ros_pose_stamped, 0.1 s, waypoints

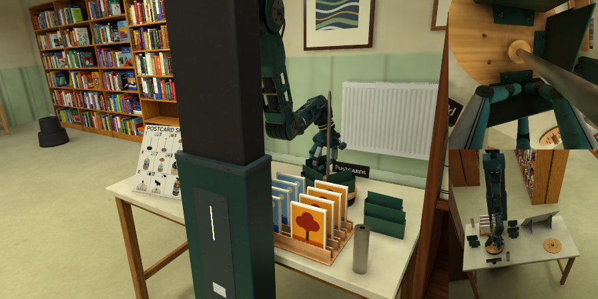R 427 -2 822, -23 20 -95, -50 82 29, 16, tips 0 -13 149, 10 6 150, -21 12 152. Base. Camera -695 -528 1333, 70 63 -32, 64 -76 -8
pose: {position: {x: 0.4275, y: -0.0017, z: 0.8216}, orientation: {x: 0.274, y: -0.949, z: -0.129, w: 0.084}}
gripper: {position: 0.0159}
thumb: {thumb_x: 0.0000, thumb_y: -0.0128, thumb_z: 0.1490}
index: {index_x: 0.0105, index_y: 0.0060, index_z: 0.1499}
middle: {middle_x: -0.0207, middle_y: 0.0119, middle_z: 0.1524}
base: {forward: 0.0000, left: 0.0000, turn_left: 0.000}

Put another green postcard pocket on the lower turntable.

pose: {position: {x: 0.4270, y: -0.0016, z: 0.8110}, orientation: {x: 0.274, y: -0.949, z: -0.130, w: 0.083}}
gripper: {position: 0.0010}
thumb: {thumb_x: 0.0000, thumb_y: -0.0068, thumb_z: 0.1454}
index: {index_x: -0.0026, index_y: -0.0011, index_z: 0.1410}
middle: {middle_x: -0.0004, middle_y: -0.0002, middle_z: 0.1418}
base: {forward: 0.0001, left: 0.0000, turn_left: 0.001}
